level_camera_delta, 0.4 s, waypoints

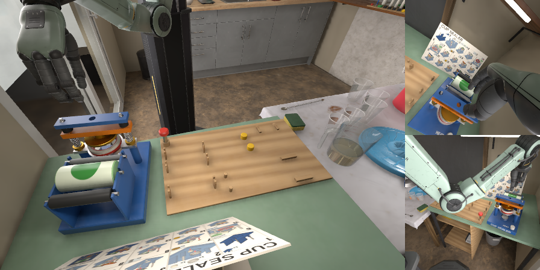R -302 226 400, 1 100 0, 14 0 -99, 41, tips 19 26 149, 31 86 150, 8 86 150, -13 49 79. Camera 1328, -1 69 72, 100 1 0

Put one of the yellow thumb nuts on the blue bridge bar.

R568537512500494500495t500503500i500496499m500497499r500500501
